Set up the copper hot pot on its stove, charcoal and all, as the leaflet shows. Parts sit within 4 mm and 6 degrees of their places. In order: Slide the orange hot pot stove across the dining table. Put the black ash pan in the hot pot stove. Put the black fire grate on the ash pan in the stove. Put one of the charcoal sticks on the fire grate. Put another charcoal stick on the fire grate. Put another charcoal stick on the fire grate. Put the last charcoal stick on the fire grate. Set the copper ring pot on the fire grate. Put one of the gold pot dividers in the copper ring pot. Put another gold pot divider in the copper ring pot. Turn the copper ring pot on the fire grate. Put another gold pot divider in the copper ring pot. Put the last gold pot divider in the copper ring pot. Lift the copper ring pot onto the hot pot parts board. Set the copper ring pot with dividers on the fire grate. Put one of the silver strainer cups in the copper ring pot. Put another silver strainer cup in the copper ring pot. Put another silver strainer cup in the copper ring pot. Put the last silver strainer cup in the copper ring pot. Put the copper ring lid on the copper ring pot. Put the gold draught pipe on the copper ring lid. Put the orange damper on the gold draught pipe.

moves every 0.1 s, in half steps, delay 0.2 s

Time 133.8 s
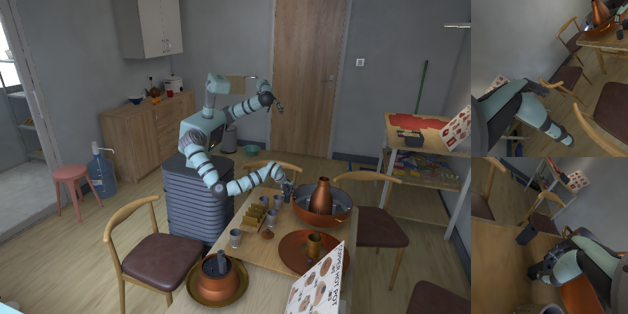C525 R565708584500600500594500534022t513522604i517557605m503557605e475682556 L563636735500600501412500547080t513510603i518411604m503410605e541598678

R497448500
R494426495500502500500
R487416485500504500500
R471428462500510500500
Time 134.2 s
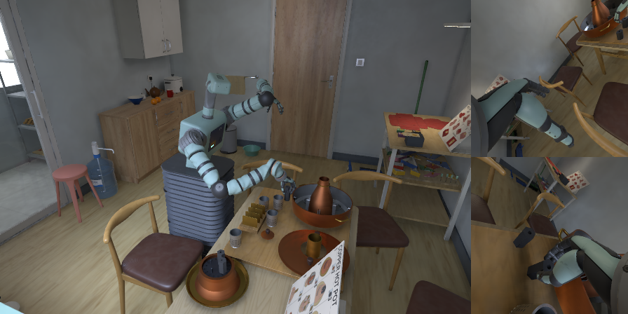C525 R564701584500600500594500534023t513522604i517557605m504557605e476678554 L563636735500600501412500547080t513510603i518411604m503410605e541598678

R455446440500516500500t500512497i500494498m500495498
R442466422500522500500t501513496i500493498
R433478413502524501500e435492457
R432484412500524503500e429492460
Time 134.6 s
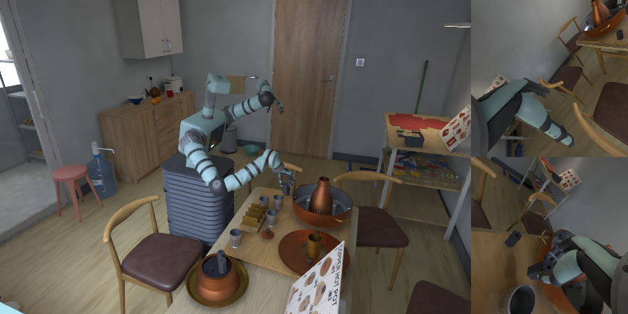C525 R556686571501600500597499523022t513522604i518557605m504557605e469672544 L563636735500600500412500547080t513510603i518411604m503410605e541598678

R433486410499526502500m500494498e427486464
R433484410500526500500t500513497e425484470
R433484410500526500500e427482474
R433486410499526502500e429480478
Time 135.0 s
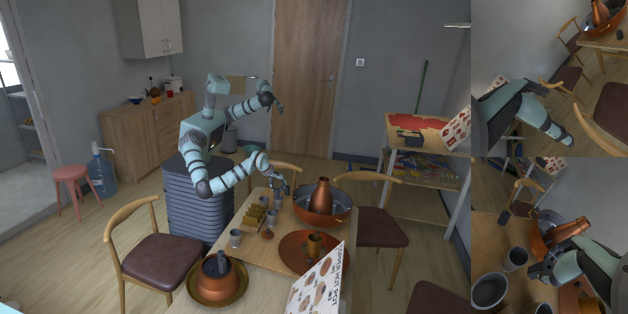C525 R543684554501600500600499506022t513523604i518557605m503557605e452669536 L563636735500600501412500547080t513510603i518411604m503410605e541598678

R433486410500524503500e429478483
R431484409500524503500e433478489
R430486410499526502500e438480492
R432486412499526502500e441482495
